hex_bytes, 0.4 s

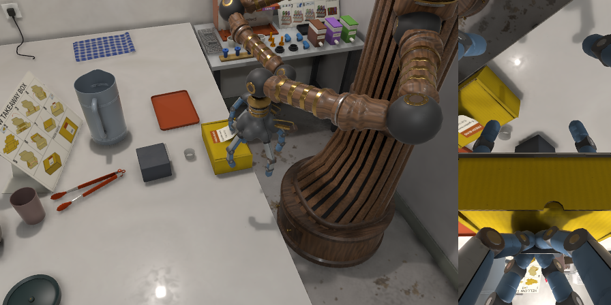R 17 978 1161, -67 72 -18, -31 -49 -82, 3, tips 0 -11 178, 12 0 178, -1 12 179, -12 0 178. L 85 878 898, 0 100 0, 42 0 -91, 150, tips 0 85 179, 85 0 178, 0 -85 179, -85 0 179. Base. Camera 1836, 0 69 72, 100 0 0

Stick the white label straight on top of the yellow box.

8207D5866A0BA09804F748007BE81D8557FF82080C86F8307A37FF82B8008008008008008003B0800800800800800800800800800800800800800800800
